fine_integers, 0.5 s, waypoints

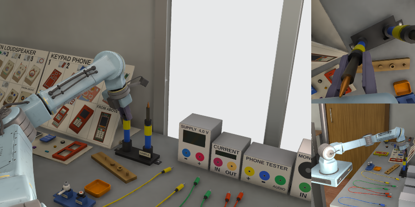R 657 222 144, 34 -9 -94, -24 -97 0, 22. Camera -170 -381 568, 80 48 -35, 52 -85 2
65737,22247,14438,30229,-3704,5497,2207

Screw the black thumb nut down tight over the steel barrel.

65423,22403,14570,28750,-8292,5271,1232
